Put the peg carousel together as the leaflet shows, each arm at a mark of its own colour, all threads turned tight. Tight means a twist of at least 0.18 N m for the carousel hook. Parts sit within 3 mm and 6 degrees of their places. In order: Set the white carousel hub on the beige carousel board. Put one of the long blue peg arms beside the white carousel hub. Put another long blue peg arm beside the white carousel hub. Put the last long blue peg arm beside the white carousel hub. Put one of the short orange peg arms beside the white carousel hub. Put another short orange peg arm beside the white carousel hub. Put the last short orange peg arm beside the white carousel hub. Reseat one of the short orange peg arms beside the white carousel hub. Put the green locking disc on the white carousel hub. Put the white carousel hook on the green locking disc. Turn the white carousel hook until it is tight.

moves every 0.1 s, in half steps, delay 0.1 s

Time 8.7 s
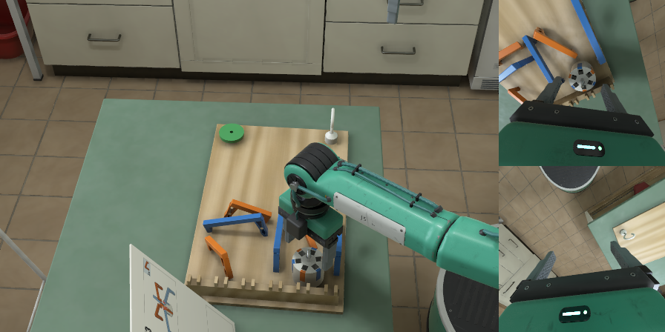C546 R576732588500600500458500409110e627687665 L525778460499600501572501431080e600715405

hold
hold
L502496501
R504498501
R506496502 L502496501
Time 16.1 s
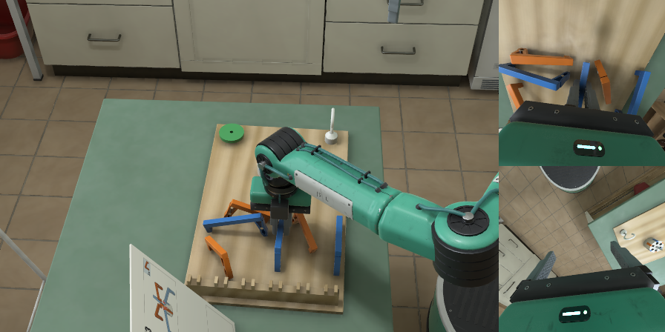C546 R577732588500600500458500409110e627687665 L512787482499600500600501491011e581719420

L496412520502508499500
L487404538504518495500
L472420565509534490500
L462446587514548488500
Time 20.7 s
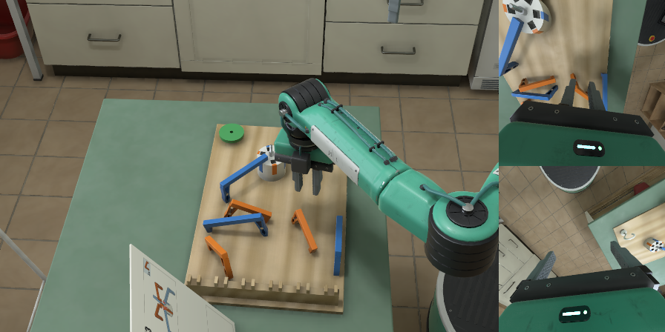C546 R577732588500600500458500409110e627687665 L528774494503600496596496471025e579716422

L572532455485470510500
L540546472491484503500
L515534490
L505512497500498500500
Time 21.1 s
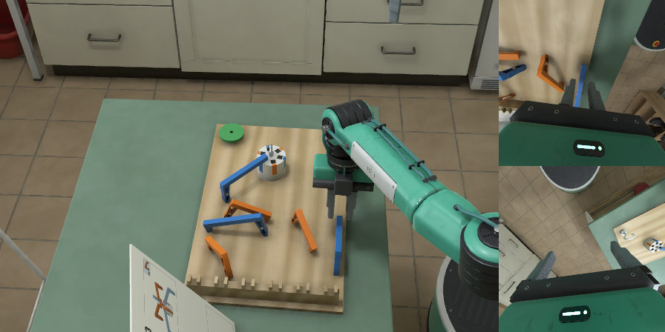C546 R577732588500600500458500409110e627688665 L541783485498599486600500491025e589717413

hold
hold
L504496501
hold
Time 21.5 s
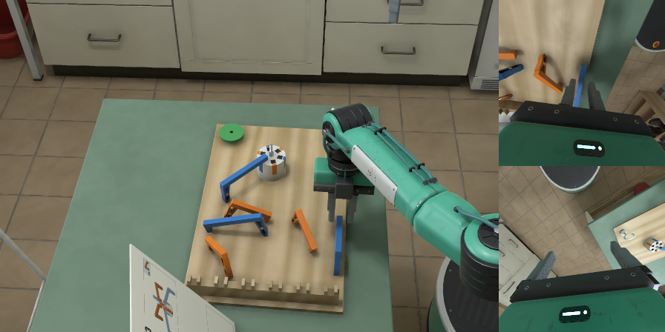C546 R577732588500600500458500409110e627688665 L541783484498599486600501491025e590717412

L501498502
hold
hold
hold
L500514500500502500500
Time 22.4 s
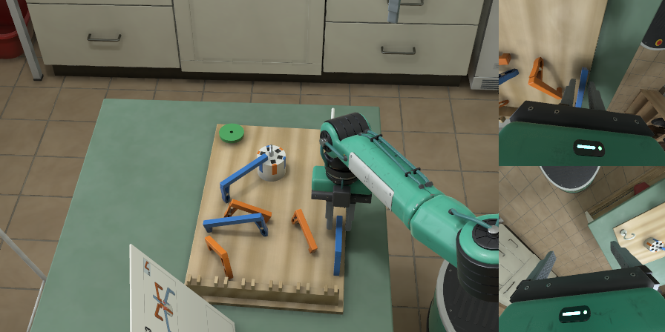C546 R577732588500600500458500409110e627688665 L540789484498599485599500490025e589719413

L504504499501500502475
hold
L502496501500500500500
hold
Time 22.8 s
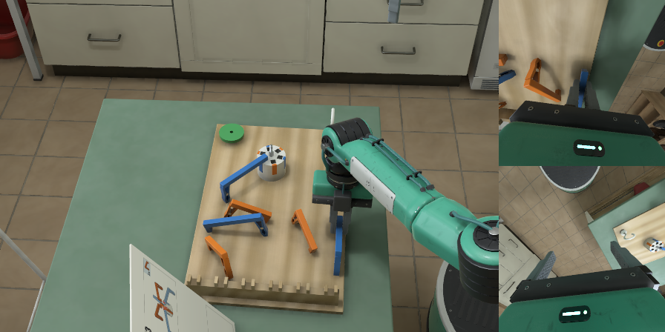C546 R577732588500600500458500409110e627688665 L541791483497599486599501490011e589719413

L501492502
L503466503
L501436504500506500500e498484501
L490412518499524496500e485480510
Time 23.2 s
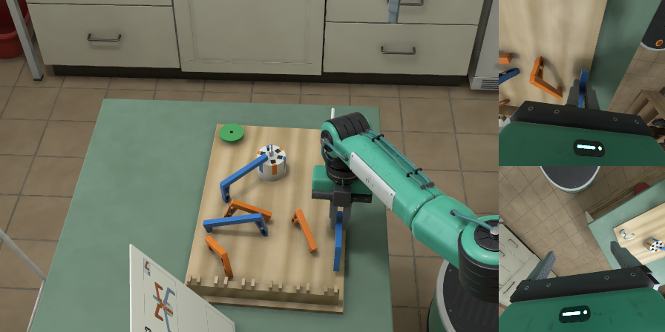C546 R577732588500600500458500409110e627687665 L540784484497599486599501488011e589717413

L479402536498544491500e465482527
L467420555497570489500
L457446569498590485500
L453464574499596483500
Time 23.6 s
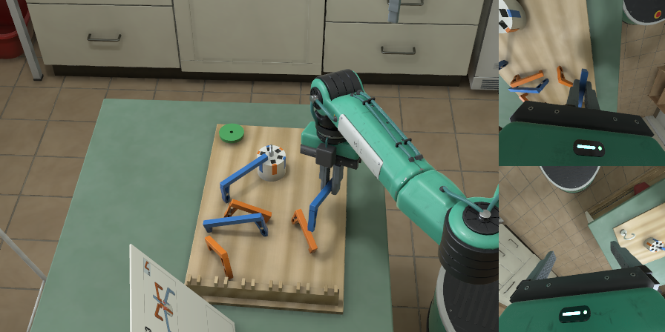C546 R577732588500600500458500409110e627687665 L535768493498599486586494449011e583715418

L455470574500598485500e438490569
Re500500500 L454474576500600485500e443486573
L455474574500598485500e446488576
L454474576502600486500e449490581
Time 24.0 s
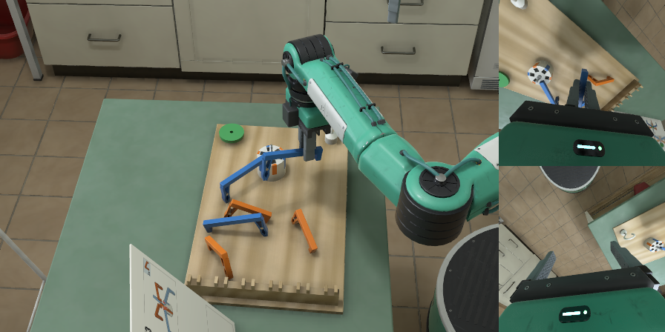C546 R577732588500600500458500409110e627687665 L523761511501599486517486402011e567712438

L454472576503600484500
L455474574500600485500
L456478572502600486500
L458494571502598486500e470494581
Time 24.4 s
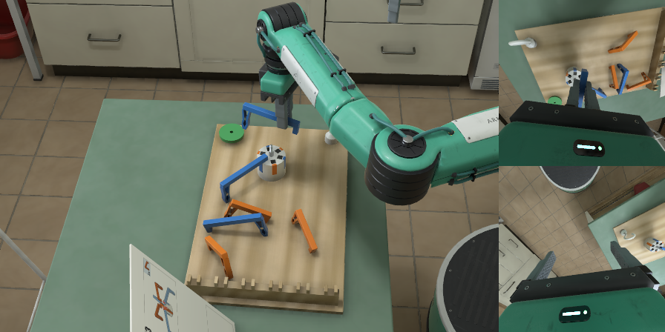C546 R577732588500600500458500409110e627687665 L514756526502599486451489414011e560710451

L462518566502596486500e475502576
L474558546503582488500e481526557
L486592525502564492500e490542533
L495592509501540496500e494538519
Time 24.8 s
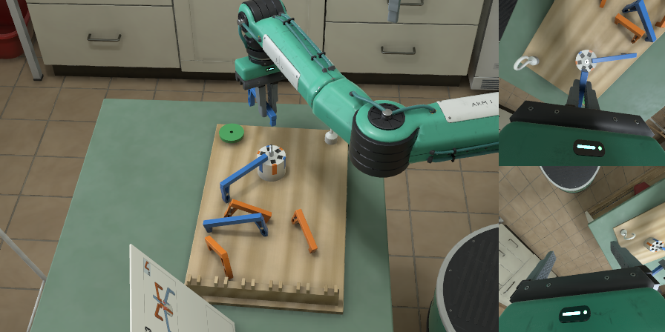C546 R577731588500600500458500409110e627687665 L506765539503599486407498463011e554712467

L502572501501522498500
L504536501502510499500
hold
L504498499500500500500
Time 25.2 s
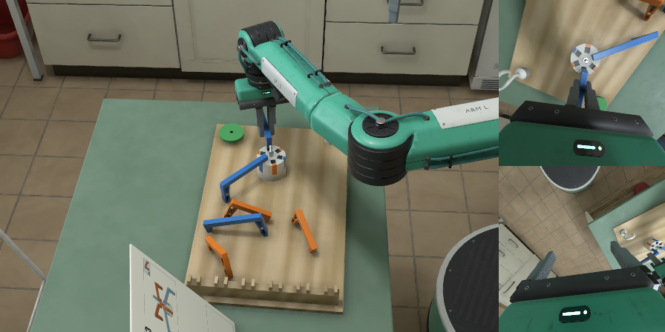C546 R577731588500600500458500409110e627688665 L505778539503599487402500478011e554718468

hold
hold
hold
L502502501
L502508501
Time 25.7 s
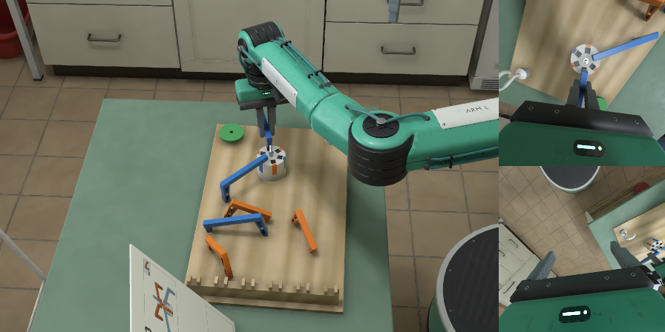C546 R577732588500600500458500409110e627688665 L506778539503599487402500478011e554718468

L504514501
L504518501
L502518501
L502518501
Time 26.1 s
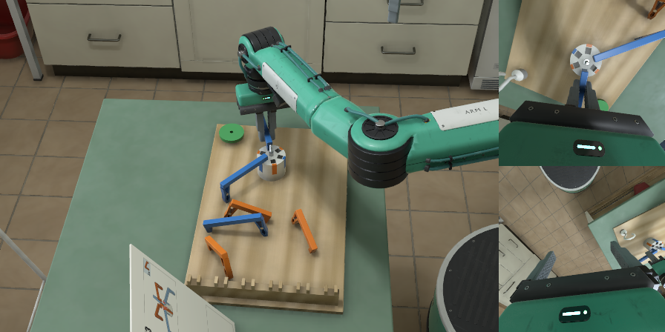C546 R577732588500600500458500409110e627688665 L506782539503599487402500478011e554720468

L502510501
hold
hold
L504498501500500500514
hold
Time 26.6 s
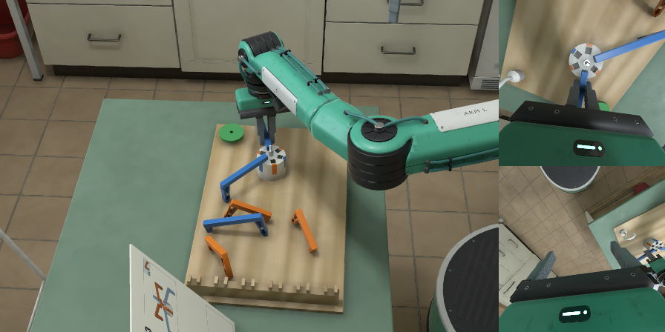C546 R577732588500600500458500409110e627688665 L505784539503599487402500478011e554721468

hold
hold
L502492501
L499468502500504500500
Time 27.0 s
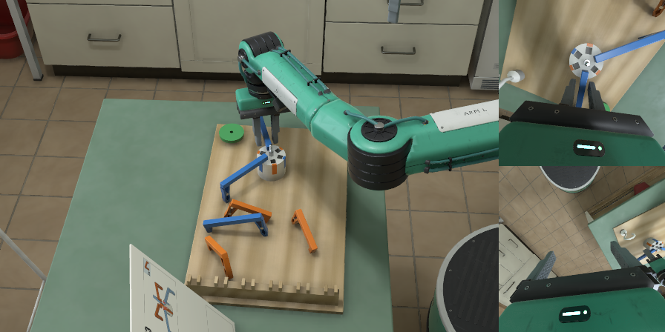C546 R577732588500600500458500409110e627688665 L506784539503599487402500478025e554721468

L495444496501512498500
L481440465504538493500
L468454432508566488500e508478467
L460474409510582486500
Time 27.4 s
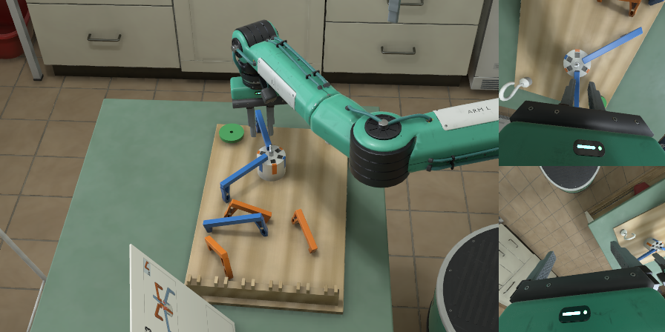C546 R577732588500600500458500409110e627688665 L501773532505599489400505507025e555716464

L458492402510588486500
L458498402512590487500
L458498402512590487500
L458496402514590489500e508500479
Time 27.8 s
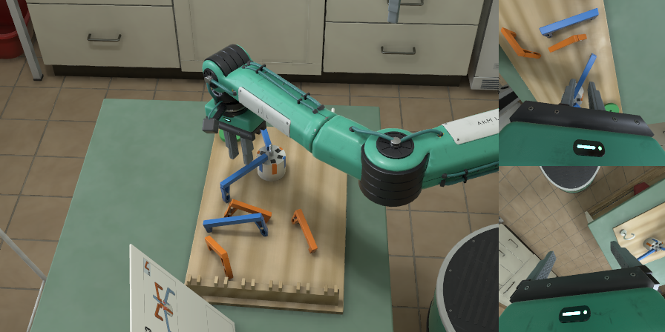C546 R577732588500600500458500409110e627688665 L491772510509599494428511569025e558717454

L458498402515590490500e506498487
L463512406515592490500e501504498
L469528416515588492500
L484544447512568495500
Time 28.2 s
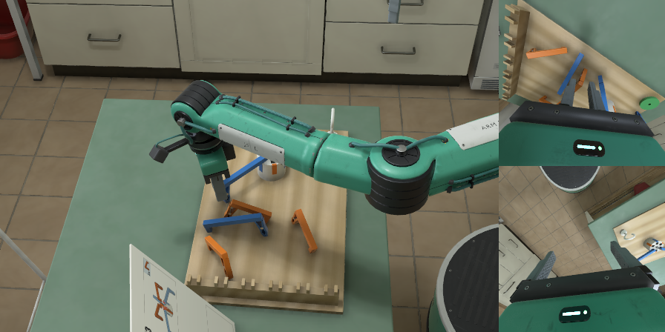C546 R577732588500600500458500409110e627688665 L481775489514599498489503599025e559718452

L501550482509542498500
L507530498504520501500
L506506502
hold
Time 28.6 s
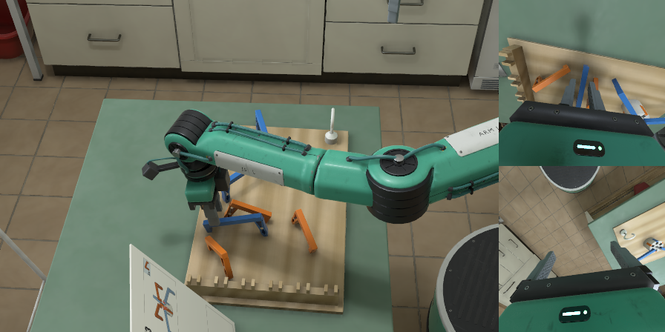C546 R577732588500600500458500409110e628688665 L481782486514599499508500600025e560721451

hold
L506514502
L508530502
L510534501
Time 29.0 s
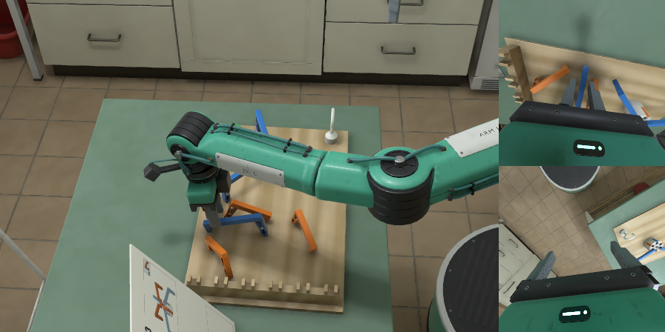C546 R577732588500600500458500409110e627688665 L482786486514599499508500600025e560723451

L508526500
L506514500
L504502501500502500475
hold
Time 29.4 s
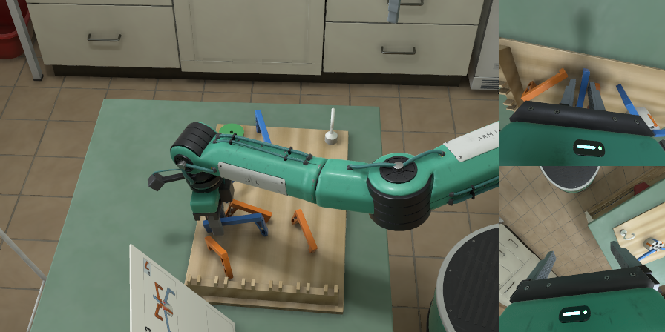C546 R577732588500600500458500409110e627688665 L483790486514599499509500600024e560725450

hold
hold
L502492501
L502460501
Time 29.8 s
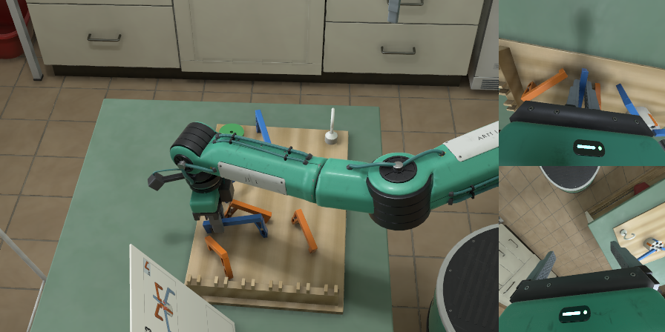C546 R577732588500600500458500409110e627688665 L482790486514599499509500600011e560725451

L505424504e498468499
L514396510501500502500e498456493
L524388524501502504500e505456485
L546406549502506509500
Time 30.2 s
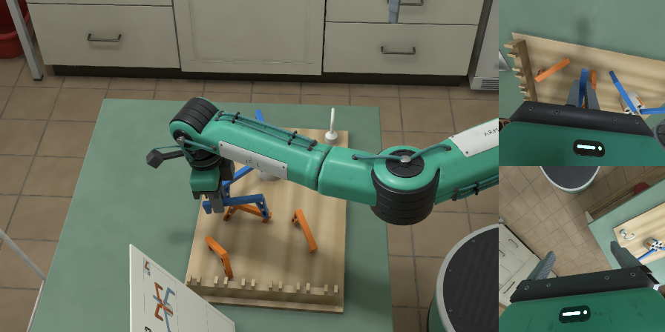C546 R577732588500600500458500409110e627687665 L485770489512599500510499600011e562716447

L566434572503510511500
L579462584504514514500
L585484592506514516500
L587494593506514516500e508498488
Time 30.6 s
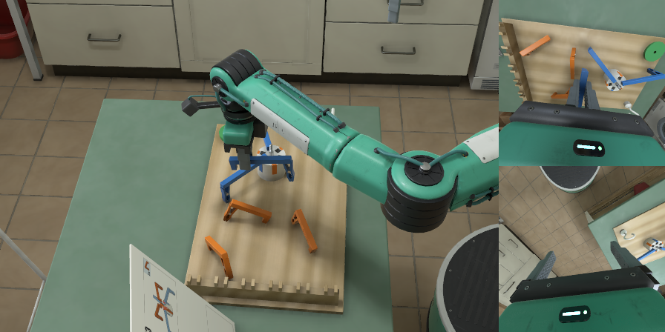C546 R577732588500600500458500409110e627688665 L501761506500600501519499598011e566714439

L585500592504514516500
L577530583504512516500
L563564569502512513500
L536578540502508509500
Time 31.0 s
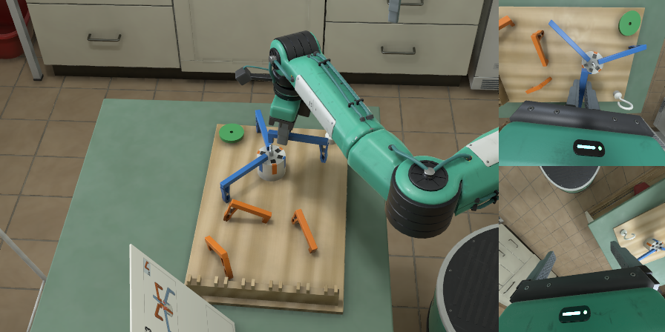C546 R577732588500600500458500409110e627688665 L516765522489599503527500596011e566714438

L514574515503504505500
L505544504501502502500
hold
L504498501
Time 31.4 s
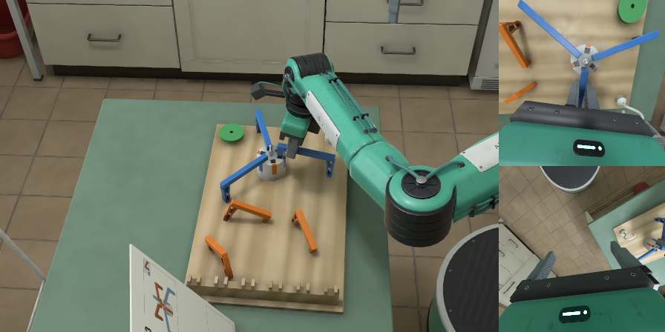C546 R577732588500600500458500409110e627688665 L519778525486599504530500595011e566720439

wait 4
L502498501
hold
hold
L502500501
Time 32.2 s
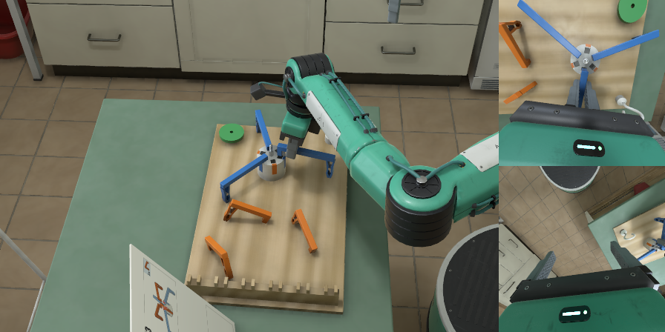C546 R577732588500600500458500409110e627688665 L519778525486599504530500595011e566720439

L500502500
L500502500
L502504501
L504510501e496496505
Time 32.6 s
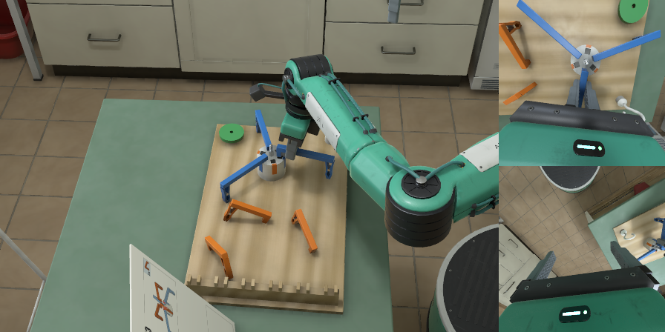C546 R577732588500600500458500409110e627688665 L518779525486599504530500595011e566721439

L504516501e496500507
L502518501
L502520501
L502510501
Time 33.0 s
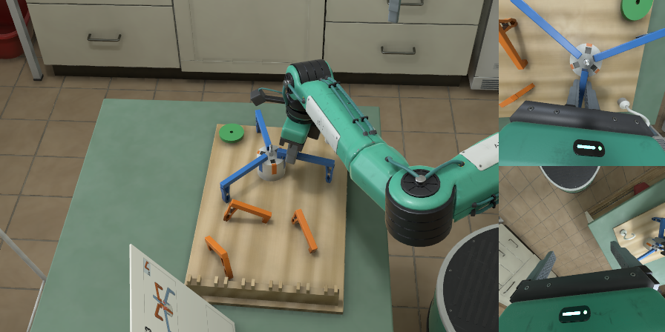C546 R577732588500600500458500409110e627688665 L518782525486599504530500595011e566721439

hold
hold
L504498501500498500514
hold
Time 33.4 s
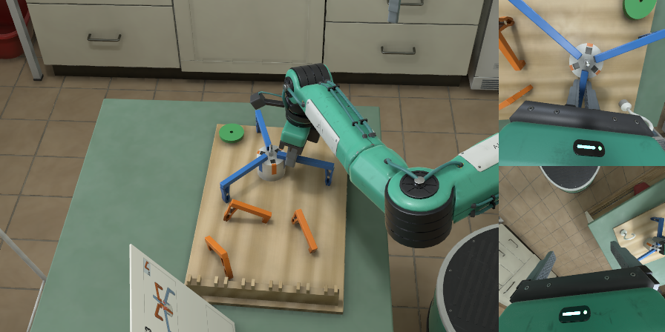C546 R577732588500600500458500409110e627688665 L518784525486599504530500595011e566721439

L502498501500500500500
hold
L505478497500496500500
L511444493502490501500
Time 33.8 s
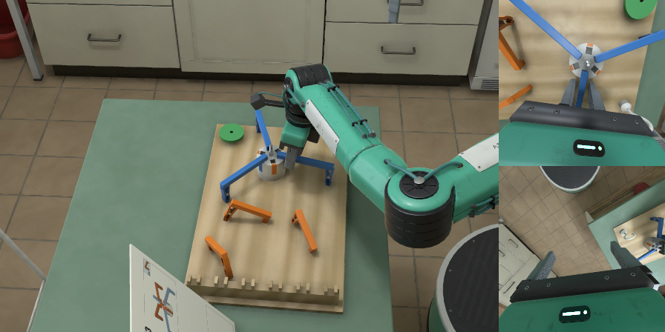C546 R577732588500600500458500409110e627688665 L518784525486599504529500596025e566721439

L516436474507466498500
L518456445514428494500
L518478426519402491500e548492435
L516494419522394490500
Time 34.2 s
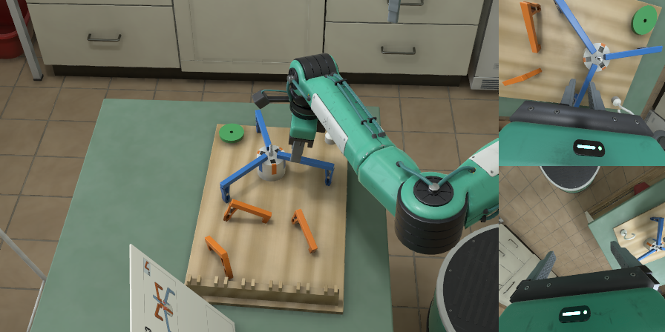C546 R577732588500600500458500409110e627688665 L521773516487599507490492599025e574718428

L515500421520392487500
L515502423519392487500
L515502423519392485500
L513502420518392482500
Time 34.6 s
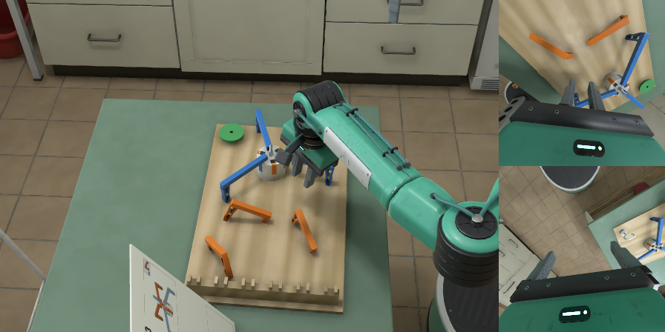C546 R577732588500600500458500409110e627688665 L523773500488599512426483566025e583718418

L513504422518396482500
L513504420518394480500
L511516436514410481500
L506540466508442488500
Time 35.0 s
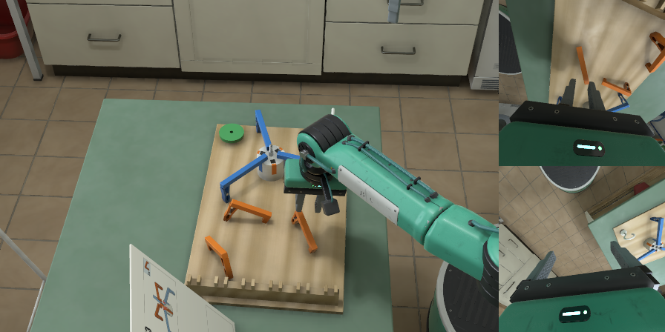C546 R577732588500600500458500409110e627688665 L526775480490598519402494479025e599717406

L501542488504470495500
L501520496
L502502499500498500500
hold
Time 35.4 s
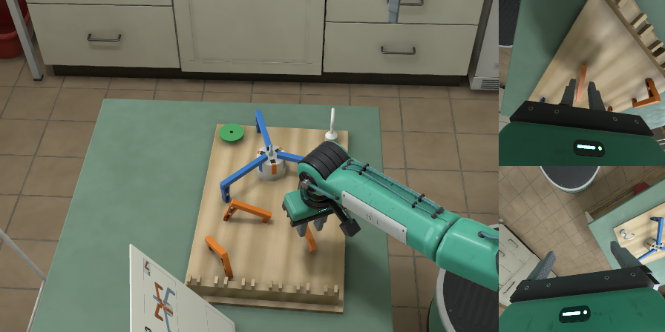C546 R576732588500600500458500409110e627688665 L526782477491598519408499460025e600717405

hold
hold
L501498502
hold
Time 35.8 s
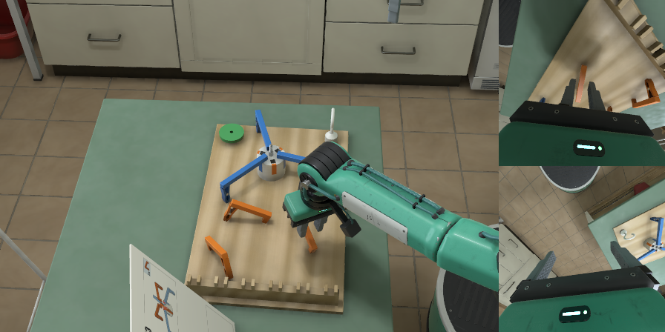C546 R577732588500600500458500409110e627688665 L526782477491598520409499460025e600717405

L503496503
hold
hold
hold
L501514504
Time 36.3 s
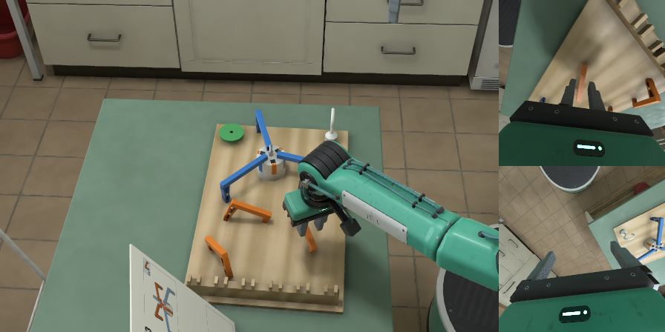C546 R577732588500600500458500409110e627688665 L526782478491598520408499460025e600717405

L500530508
L500534508
L500528508
L503514505
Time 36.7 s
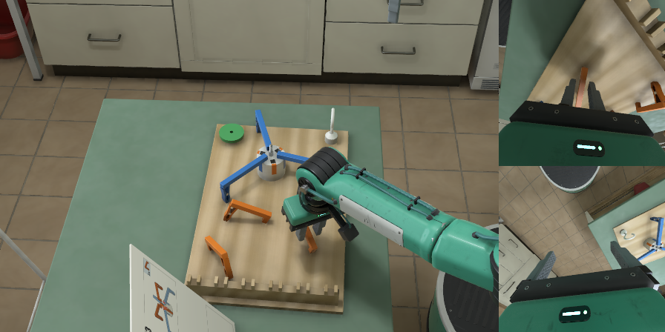C546 R577732588500600500458500409110e627688665 L525788479491598519409499460025e598719407

L501502502500500500475
L502498501
hold
hold
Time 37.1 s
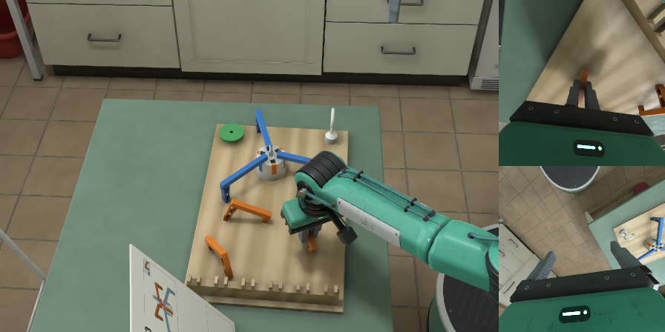C546 R577732588500600500458500409110e627688665 L525790479491598520408500460011e598719407

L502492501
L501468502500502500500
L502440509498506501500
L499420531493516504500e478490512
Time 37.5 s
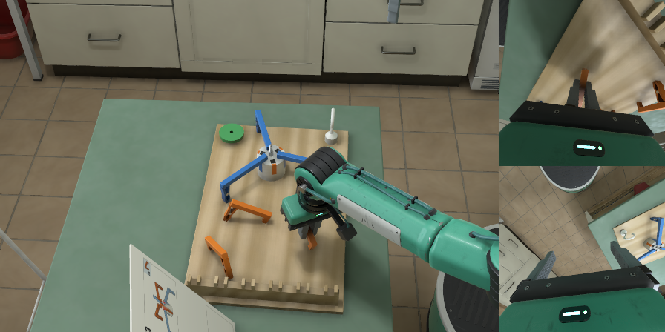C546 R577732588500600500458500409110e627688665 L525783480491598519408499462011e598718407

L494416557489530507500e454492528
L489432580485544508500e431496548
L484452595481552509500e416498567
L482460603476556510500e410494580
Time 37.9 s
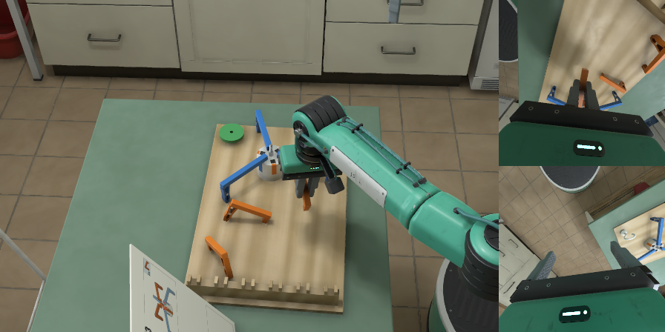C546 R577732588500600500458500409110e628688665 L522768496490599511401490493011e585717417

L484462602477556508500
L486460602477558506500
L487462600478556504500
L486474604476560503500
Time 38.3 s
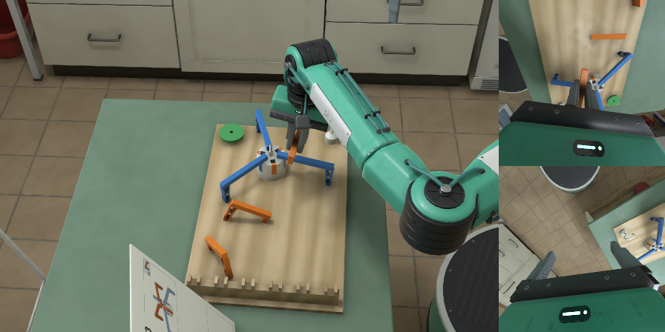C546 R577732588500600500458500409110e627688665 L519760519487599498408489537011e567714437

L485498600477560501500e441484608
L490542574479550500500
L495576544485536500500
L499580518492522500500
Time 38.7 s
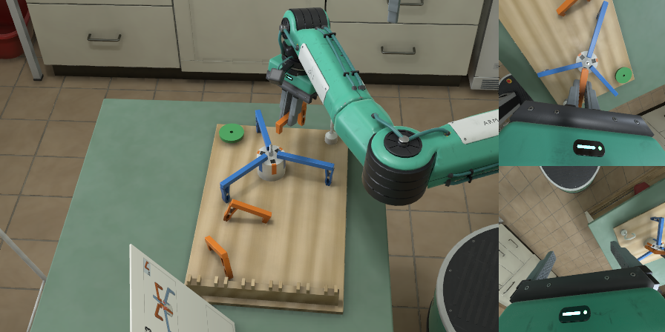C546 R577732588500600500458500409110e628689665 L516769536485598488429498570011e558715455

L501564502496512499500
L504536499
hold
hold
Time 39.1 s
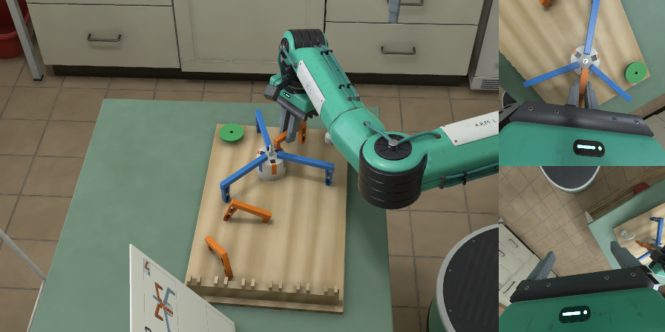C546 R577732588500600500458500409110e628688665 L516778536485598487433499574011e558719456

hold
L503500503500496500500
L503502505500494500500
L503502505
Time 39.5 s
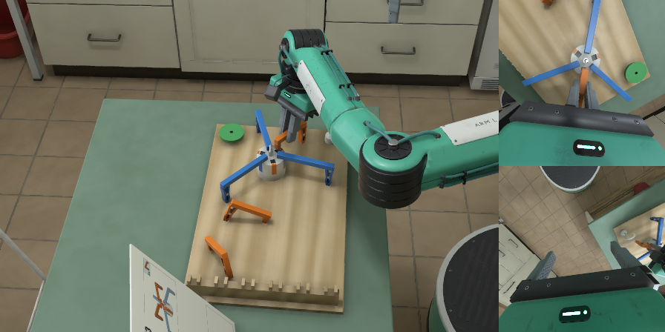C546 R577732588500600500458500409110e628689665 L516778536485598487431499572011e557719457

L503504503
L504510501
L502516499
L502518501
